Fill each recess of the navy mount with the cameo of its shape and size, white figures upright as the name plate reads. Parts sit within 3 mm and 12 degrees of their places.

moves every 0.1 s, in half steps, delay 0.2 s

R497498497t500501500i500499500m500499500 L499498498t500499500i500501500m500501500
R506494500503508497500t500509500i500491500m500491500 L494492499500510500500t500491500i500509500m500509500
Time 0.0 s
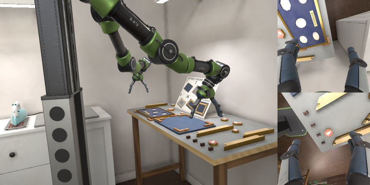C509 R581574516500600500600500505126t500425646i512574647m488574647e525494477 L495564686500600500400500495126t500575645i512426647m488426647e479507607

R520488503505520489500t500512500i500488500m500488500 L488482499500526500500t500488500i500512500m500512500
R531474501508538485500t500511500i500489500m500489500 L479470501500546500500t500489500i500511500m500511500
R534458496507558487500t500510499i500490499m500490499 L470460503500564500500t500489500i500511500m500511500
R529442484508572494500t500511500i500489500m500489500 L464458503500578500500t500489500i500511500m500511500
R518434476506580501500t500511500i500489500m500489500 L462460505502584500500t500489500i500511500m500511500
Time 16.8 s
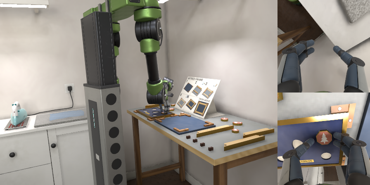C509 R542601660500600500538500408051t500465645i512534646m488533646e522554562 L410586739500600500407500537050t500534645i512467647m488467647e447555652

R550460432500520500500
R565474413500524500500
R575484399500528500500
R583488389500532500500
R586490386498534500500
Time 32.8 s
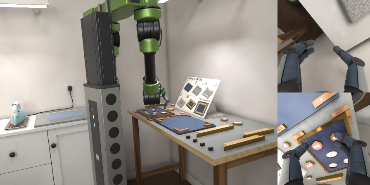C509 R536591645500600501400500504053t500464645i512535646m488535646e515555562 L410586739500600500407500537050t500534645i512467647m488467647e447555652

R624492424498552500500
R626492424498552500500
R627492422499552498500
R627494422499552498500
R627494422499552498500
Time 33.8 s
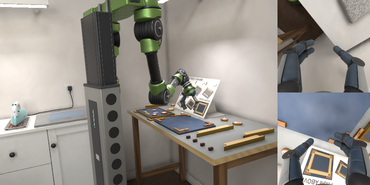C509 R586589617499600501426499567053t500464645i512535646m488535646e526555558 L410586739500600500407500537050t500534645i512467647m488467647e447555653

R628504425499550498500
R628504425500550498500
R628506425500550498500
R627506422500552498500
R627506422500552498500
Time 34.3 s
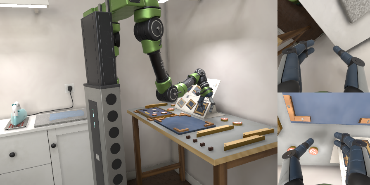C509 R611590603500600501453499588053t500464645i512535646m488535646e538552561 L410586739500600500407500537050t500534645i512467647m488467647e447555653

R625508422500552498500
R620508425500550500500
R611508429498548500500
R594506437498542500500
R577504447498534500500
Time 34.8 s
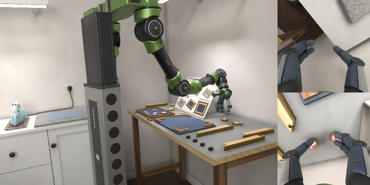C509 R636592589500600501486499599053t500464645i512535646m488535646e556544564 L410586739500600500407500537050t500534645i512467647m488467647e447554653

R555502462500526500500
R535502474500516500500
R518500484500510500500
hold
hold
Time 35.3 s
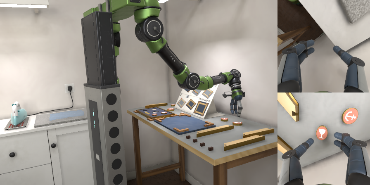C509 R649593581500600500506500600053t500464645i512535646m488535646e570535564 L410586739500600500407500537050t500534645i512467647m488467647e447555653

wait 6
R498500500
hold
hold
R497526495500494500500
R496550493500490500500
R494568490
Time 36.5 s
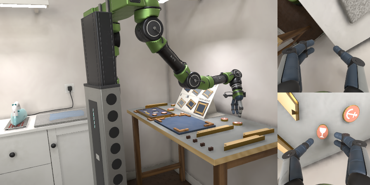C509 R650593580500600500507500600053t500464645i512535646m488535646e572534564 L410586739500600500407500537050t500534645i512467647m488467647e447555653

R496566493
R497552495
R499538498
R499522498
hold
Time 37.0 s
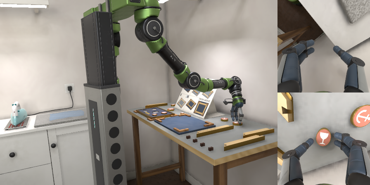C509 R649604579499600500503500600053t500464645i512535646m488535646e571535563 L410586739500600500407500537050t500534645i512467647m488467647e447555653

hold
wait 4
Rt500505500i500495500m500495500
hold
Ri500495500m500495500
Rt500505500i500495500m500495500
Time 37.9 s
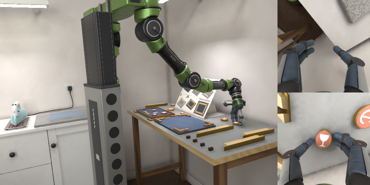C509 R649607579500600500503500600052t500465645i512535646m488534646e572534564 L410586739500600500407500537050t500534645i512467647m488467647e447555653

Ri500495500m500495500
Rt500504500i500495500m500495500
Rt500499500i500501500m500495500
Rt500502500i500498500m500499500
R500500498t500508499i500494499m500496499
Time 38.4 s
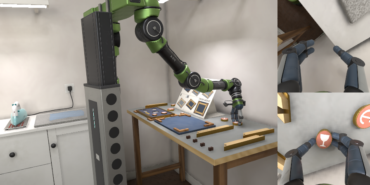C509 R649607579500600500503500600041t500470645i512529647m488526647e572534564 L410586739500600500407500537050t500534645i512467647m488467647e447555653

Rt500514497i500490498m500492498
R500492498t500514496i500490497m500491497
R498476500t500514496i500488497m500489497
R488456499
R471436499500502500500
R445430505504504491500
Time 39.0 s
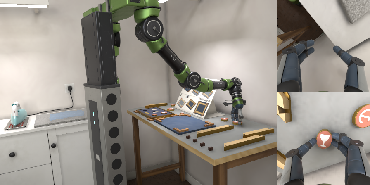C509 R649605579500600500503500600037t500473645i512528647m488526646e572534564 L410586739500600500407500537050t500534645i512467647m488467647e447555653

R419434519511502474500
R398446536518504459500
R383462557527512451500
R380472577535522451500
R385482595546532458500
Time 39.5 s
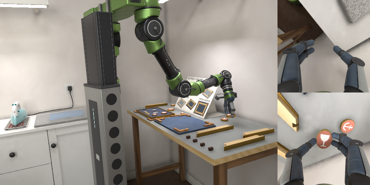C509 R637593583514599505505494600037t500473645i512528647m488526646e557545560 L410586739500600500407500537050t500534645i512467647m488467647e447555652

R397486608555540468500
R407488615562548483500
R413490616565554494500
R415492611566558508500
R414494604564560518500
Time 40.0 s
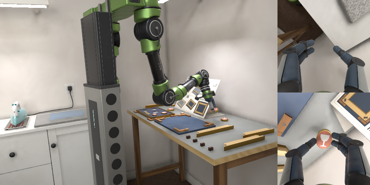C509 R617589603541586529523460589037t500473645i512528647m488526646e533555552 L410586739500600500407500537050t500534645i512467647m488467647e447554653

R410494595559560529500
R408494588552560538500
R401496580544560546500
R395498573536560552500
R387498564527560558500
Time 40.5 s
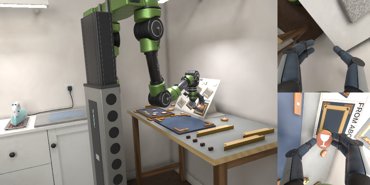C509 R600588623545578543559438551037t500473645i512528647m488526646e526556550 L410586739500600500407500537050t500534645i512467647m488467647e447554653

R379500556519560565500
R372500550508558568500
R366500543497556569500
R361502535483552568500
R357504528470552563500
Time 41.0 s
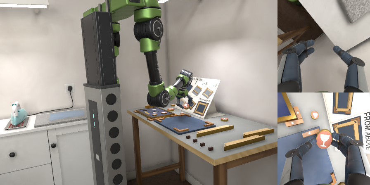C509 R577588636530587539592463512037t500473645i512528647m488526646e524556551 L410586739500600500407500537050t500534645i512467647m488467647e447555653

R358508522455550555500
R365508528450550543500
R382510553457556531500
R397510583470564519500
R409508609485572511500
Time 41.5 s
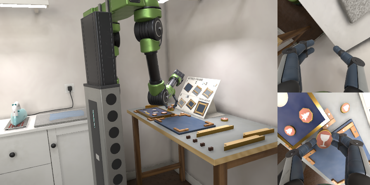C509 R550589641505599510598497481037t500473645i512528647m488526646e525555557 L410586739500600500407500537050t500534645i512467647m488467647e447555653

R416508621494572507500
R420506620501570502500
R427506610504562501500
R433504593504552501500
R447502573504542501500
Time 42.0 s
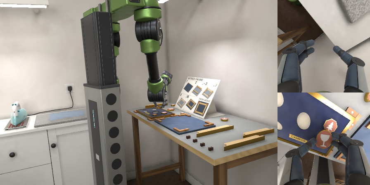C509 R532591661500600499580499439037t500473645i512528647m488526646e524552569 L410586739500600500407500537050t500534645i512467647m488467647e447555652

R461502550504530501500
R476500531
R486500513502510499500
hold
hold
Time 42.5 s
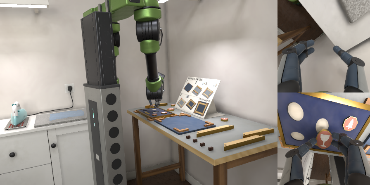C509 R523592674499600500563500422037t500473645i512528647m488526646e521550575 L410586739500600500407500537050t500534645i512467647m488467647e447555652

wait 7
R501498496
hold
hold
hold
R511516507500502500500
R521534516
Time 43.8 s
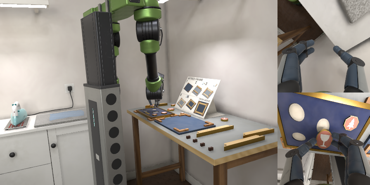C509 R523592674500600500562500421037t500473645i512528647m488526646e521550575 L410586739500600500407500537050t500534645i512467647m488467647e447555652

R524546518500504500500
R521546516
R513540507
R506532501
R502522499
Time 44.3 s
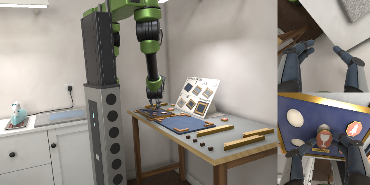C509 R526598677500600500561500421037t500473645i512528647m488526646e522549578 L410586739500600500407500537050t500534645i512467647m488467647e447555652

R500516498
R500510498
hold
hold
hold
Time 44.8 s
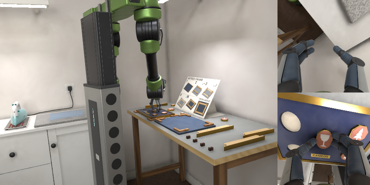C509 R527603678500600500560500420037t500473645i512528647m488526646e522549578 L410586739500600500407500537050t500534645i512467647m488467647e447555652

Rt500510498i500491498m500491498
R499502498t500503499i500497499m500497499
R499500498t500499500i500501500m500501500
R499498498t500498500i500502500m500502500
R499494498t500497500i500504500m500504500
R501488496t500496500i500505500m500505500
R500476498t500493500i500507500m500508500
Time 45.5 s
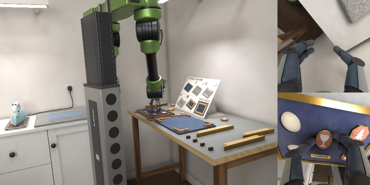C509 R527603678500600500560500420040t500471645i512529646m488527646e522549578 L410586739500600500407500537050t500534645i512467647m488467647e447555652

R503462495i500505500
R519450488i500503500m500504500
R541444477500502500500
R565450465500504500500
R579462456500506500500
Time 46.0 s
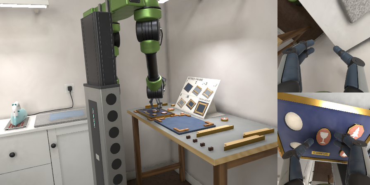C509 R528599677500600500560500420055t500464645i512536646m488535646e522549578 L410586739500600500407500537050t500534645i512467647m488467647e447555652

R594476445500508500500
R602484437500508500500
R611488427500510500500
R616492416498512500500
R618492408498514500500
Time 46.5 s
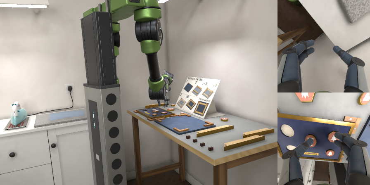C509 R543592669500600501557501418055t500463645i512536646m488535646e526550573 L410586739500600500407500537050t500534645i512467647m488467647e447555652

R617492402500516500500
R615492397500516500500
R611492394500516500500
R610494391498518500500
R606494388498518500500
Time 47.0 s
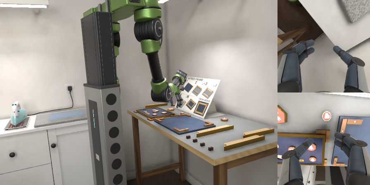C509 R566590652499600501549501413055t500463645i512536646m488535646e531553564 L410586739500600500407500537050t500534645i512467647m488467647e447555652

R604496388498520500500
R603496386498522500500
R605498386498524500500
R605500386498524500500
R608502391500526498500
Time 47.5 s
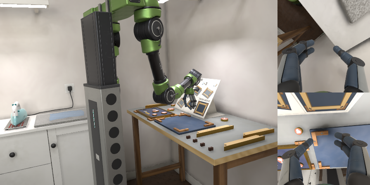C509 R588589631499600501538501407055t500463645i512536646m488535646e534554557 L410586739500600500407500537050t500534645i512467647m488467647e447555653

R611504394500528498500
R619506404499532498500
R624508416498534500500
R627510437498534500500
R626512459498532500500
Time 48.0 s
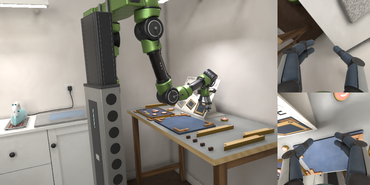C509 R609590611499600501521501402055t500463645i512536646m488535646e539553553 L410586739500600500407500537050t500534645i512467647m488467647e447554653

R612510483499528498500
R593508501500524498500
R566506508500518498500
R543504509500512498500
R524500504
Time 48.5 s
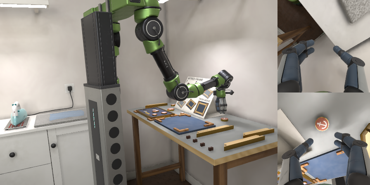C509 R633592603499600500500500400055t500463645i512536646m488535646e553548554 L410586739500600500407500537050t500534645i512467647m488467647e447554653

hold
hold
hold
hold
R498500500
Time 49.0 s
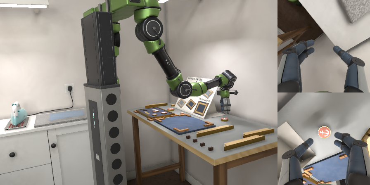C509 R639593605500600500494500400055t500463645i512536646m488535646e557546556 L410586739500600500407500537050t500534645i512467647m488467647e447555653

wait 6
R499526498
R497552495
R497568495
R499564496
R499552498
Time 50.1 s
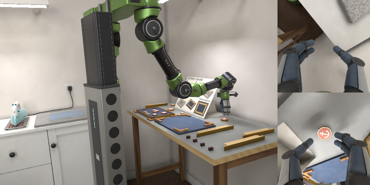C509 R638597605500600500495500400055t500463645i512536646m488535646e557546556 L410586739500600500407500537050t500534645i512467647m488467647e447555653

R499538498
R499524498
hold
hold
hold
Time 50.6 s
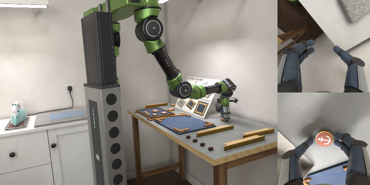C509 R638606604500600500495500400055t500463645i512536646m488535646e557546555 L410586739500600500407500537050t500534645i512467647m488467647e447555653

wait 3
Rt500505500i500495500m500495500
hold
Rt500505500i500495500
Rt500505500i500495500m500495500
Rt500505500i500495500m500495500
Rt500505500i500495500m500495500
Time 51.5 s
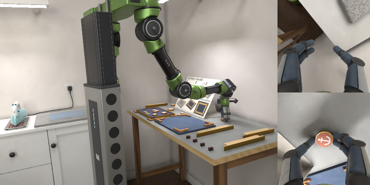C509 R638607604500600500494500400047t500467645i512532647m488532647e557546555 L410586739500600500407500537050t500534645i512467647m488467647e447555653

Rt500502500i500499500m500499500
Rt500507498i500495499m500495499
Rt500512497i500491498m500491498
Rt500513496i500490497m500490497
R499490498t500513496i500488497m500489497
R499474498t500513497
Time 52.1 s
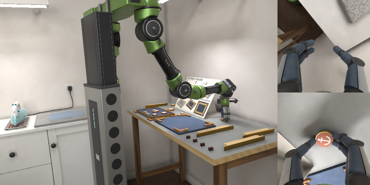C509 R638607604500600500494500400041t500471645i512529647m488529647e557546555 L410586739500600500407500537050t500534645i512467647m488467647e447555653

R492452498500498500500
R479432495500492500500
R451424492500476500500
R415430487500456500500
R388448486500438500500
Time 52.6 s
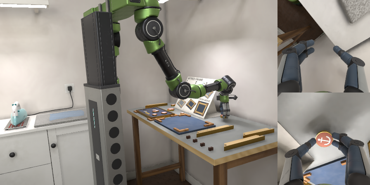C509 R637599604500600500497500400040t500471645i512529646m488528646e556547555 L410586739500600500407500537050t500534645i512467647m488467647e447555653

R371466488500424502500
R371482495500416502500
R378490500502412500500
R396492519506414493500
R416492547512416484500
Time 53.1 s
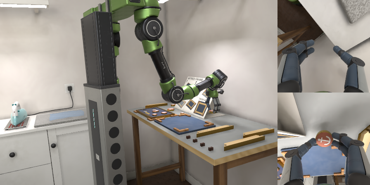C509 R615591602501600500539500408040t500471645i512529646m488528646e545551552 L410586739500600500407500537050t500534645i512467647m488467647e447555653

R434492574517420475500
R446492592518420468500
R454494602519422466500
R457494605517422463500
R460496603514422462500
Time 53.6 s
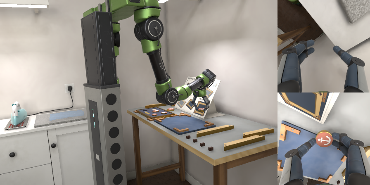C509 R601590614513599511582496443040t500471645i512529646m488528646e537554553 L410586739500600500407500537050t500534645i512467647m488467647e447554653

R462496602512422462500
R464496596508422461500
R466496593506422460500
R468498587502424459500
R469498581500424459500
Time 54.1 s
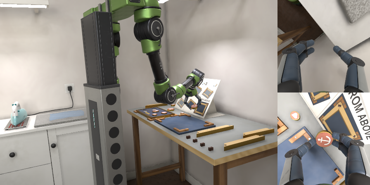C509 R594589635527592530596475491040t500471645i512529646m488528646e535553558 L410586739500600500407500537050t500534645i512467647m488467647e447555653

R469498573496424458500
R471498567494422459500
R470498561489422460500
R471498557487422462500
R468498552484422463500
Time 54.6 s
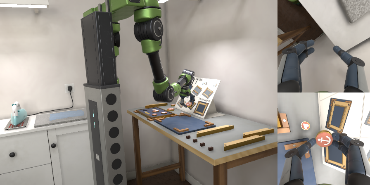C509 R588589651532584544578450538040t500471645i512529646m488528646e534552564 L410586739500600500407500537050t500534645i512467647m488467647e447555652

R467500548482422465500
R465500543480422466500
R462500538475422467500
R459502533472424470500
R456502528470424472500
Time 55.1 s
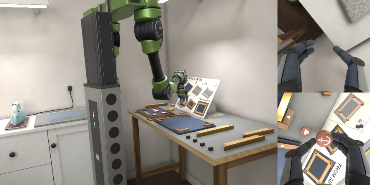C509 R582589661527582551533443575040t500471645i512529646m488528646e533550571 L410586739500600500407500537050t500534645i512467647m488467647e447555652

R452500525467424475500
R447502522465424477500
R443500521462424480500
R435502519459424483500
R430500515458424487500
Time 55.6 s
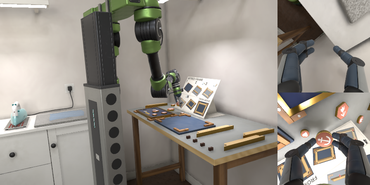C509 R572589667517588544480459589040t500471645i512529646m488528646e530548577 L410586739500600500407500537050t500534645i512467647m488467647e447555652

R424498514457424491500
R419498511456426495500
R416498508455426499500
R413500509456426501500
R414498514458424502500
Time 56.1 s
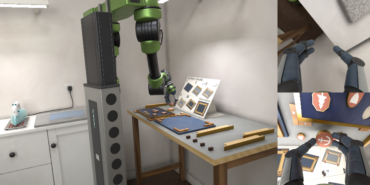C509 R558590670506597523434487574040t500471645i512529646m488528646e526545585 L410586739500600500407500537050t500534645i512467647m488467647e447555652

R422500530468422502500
R434500551479418501500
R441502570492414500500
R445502581498412500500
R446502585502412500500
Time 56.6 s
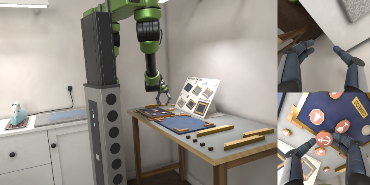C509 R542591675500600500405500532040t500471645i512529646m488528646e520540593 L410586739500600500407500537050t500534645i512467647m488467647e447555652

R443502589502412500500
R441502588502414500500
R442502584502418500500
R444502575504428501500
R451502562504440501500
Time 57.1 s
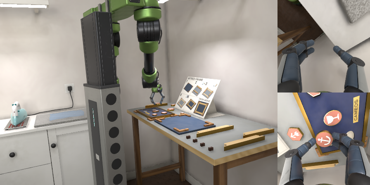C509 R531591692500600499404499474040t500471645i512529646m488528646e515535601 L410586739500600500407500537050t500534645i512467647m488467647e447555652

R461500548504454501500
R473500532504466501500
R483498520
R492500508502490500500
hold
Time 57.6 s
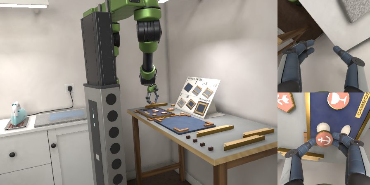C509 R523592703500600500419500441040t500471645i512529646m488528646e513529606 L410586739500600500407500537050t500534645i512467647m488467647e447555652

R499498498
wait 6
R501498496
hold
hold
R510516486500498500500
R516534477
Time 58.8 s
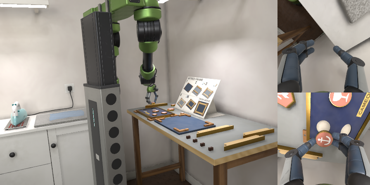C509 R523592704500600500421500439040t500471645i512529646m488528646e512529607 L410586739500600500407500537050t500534645i512467647m488467647e447555652

R519546474
R516544479
R510538486
R504532491
R499524496
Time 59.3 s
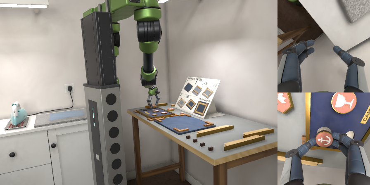C509 R525599701500600500421500438040t500471645i512529646m488528646e514531604 L410586739500600500407500537050t500534645i512467647m488467647e447555652

R499516498
hold
hold
hold
hold
